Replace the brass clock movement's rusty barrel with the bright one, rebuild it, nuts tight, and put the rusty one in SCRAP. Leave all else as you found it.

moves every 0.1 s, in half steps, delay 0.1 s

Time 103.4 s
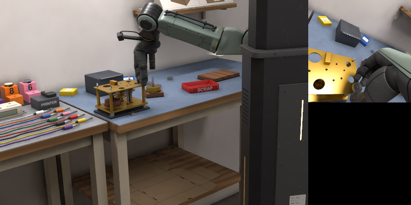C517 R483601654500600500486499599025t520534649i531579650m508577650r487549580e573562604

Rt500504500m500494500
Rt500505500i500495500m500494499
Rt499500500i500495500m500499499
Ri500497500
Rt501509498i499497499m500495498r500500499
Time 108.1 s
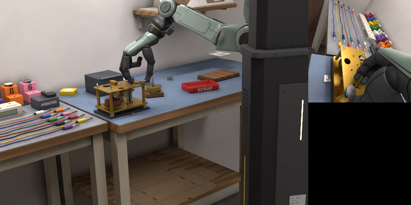C517 R478601658500600500400500495036t520526649i531581650m508582650r487549579e570562609

R470500472t502507499
R486500458t503506500
R508500456t504503500
R528500470t503500501
R541502488
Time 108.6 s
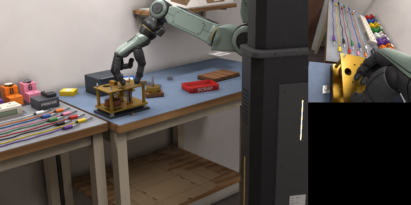C517 R472600651500600500400500495027t519535648i531581650m508582650r487549580e570562609

R538502510t500496501
R530502528t499493501
R515502540t496492501
R497504546t493493500m499493498
R477504538t490497499m500493498
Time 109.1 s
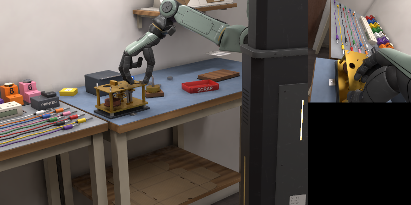C517 R479600653500600500400500495034t527530649i531581650m509587651r487549580e574562606

R461500517t492503499m500499500
R458498493t496505499
R468500471
R487498461t501503500
R511500458t504502500
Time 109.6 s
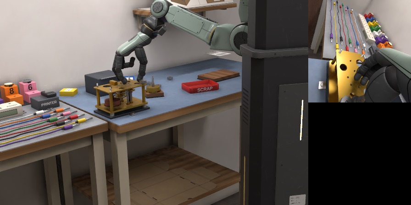C517 R471600656500600500400500495033t513529648i531581650m508581650r487549580e568562611

R530500471t506500501
R542502486t506496502
R542502507t504492502
R535502528t501489502
R516502541t498490501
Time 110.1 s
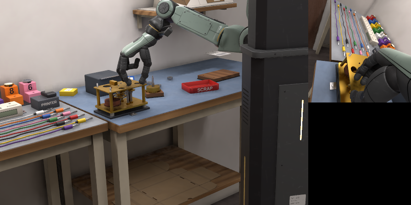C517 R477600650500600500400500495027t523536648i531581650m508583650r487549580e574562606

R497504546t495493501
R478502536t492498500
R464500517t493503499
R461500492t496505499
R470500472t499506500
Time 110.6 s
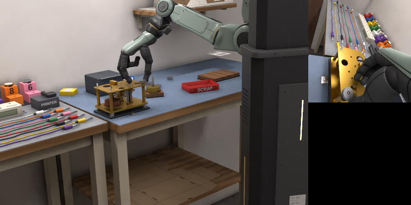C517 R475600658500600500400500495038t518524649i531581650m508582650r487549580e569562610

R487498461t502506500
R509500459t505505500
R529500468t509501500
R543502485t508497501
R543502505t505494501
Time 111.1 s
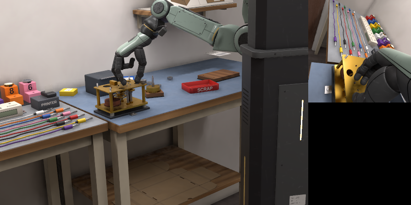C517 R473600650500600500400500495025t517537647i531581650m508582650r487549580e571562608

R535502528t501491502
R523502533t498492501
R513504523t495493501
Rt493497500m500494498
Rt495499500m500499499
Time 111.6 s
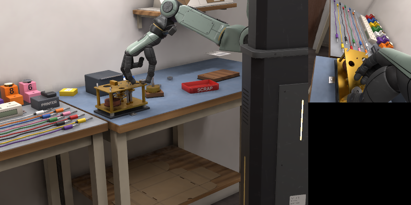C517 R480600654500600500400500495035t523528649i531581650m508583650r487549580e574562606

Rt498502500
R494500506t500503499
R484500521
R472498526
R463498514t499506499
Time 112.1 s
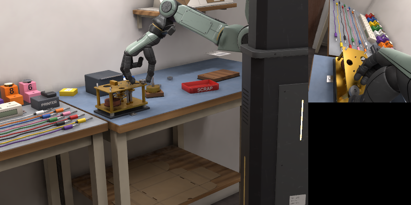C517 R479600656500600500400500495036t520526649i531581650m508581649r487549580e572562608

R461500492
R468500471t502508500
R485498460t504507500
R510500457t505504500
R528500470t503500500
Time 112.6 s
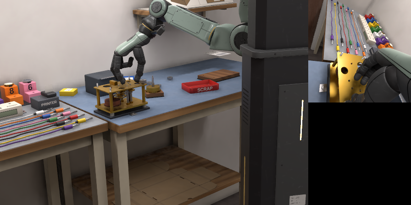C517 R471600654501600500400501495029t518534648i531581650m508582649r487549580e568562610

R541500488t502497500
R538500510t500496501
R529502527t498494501
R513502539t496495501m500497500
R496504545t494495501m499493499
